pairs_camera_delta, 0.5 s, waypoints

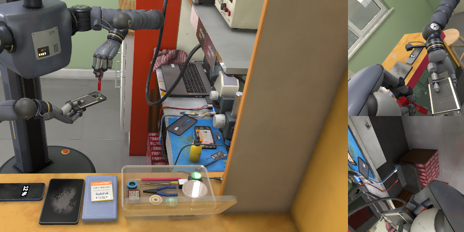R -356 -45 1448, 67 -54 51, 22 80 57, 2, tips 16 37 124, 20 55 126, 4 53 125, -12 48 119, -27 49 109. L -283 -160 1426, -16 91 39, 39 -31 87, 0, tips 16 -39 124, 25 -53 125, 7 -54 125, -11 -43 56, -22 -42 51. Camera 1711, 10 -83 -55

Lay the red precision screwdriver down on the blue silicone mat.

R: position x=+0 y=-2 z=+0 rotation rx=+0.4 ry=+0.3 rz=-0.5 grip=-2 thumb thumb_x=+1 thumb_y=+28 thumb_z=-12 index index_x=+0 index_y=-23 index_z=-11 middle middle_x=+0 middle_y=-4 middle_z=-2 ring ring_x=+1 ring_y=-4 ring_z=-2 little little_x=+0 little_y=+0 little_z=+0 | L: position x=-1 y=+1 z=+2 rotation rx=+1.0 ry=-3.6 rz=-2.1 thumb thumb_x=+0 thumb_y=-14 thumb_z=-5 index index_x=-2 index_y=+7 index_z=-3 middle middle_x=-1 middle_y=+7 middle_z=-3 ring ring_x=+0 ring_y=+0 ring_z=+0 little little_x=+1 little_y=+1 little_z=+1
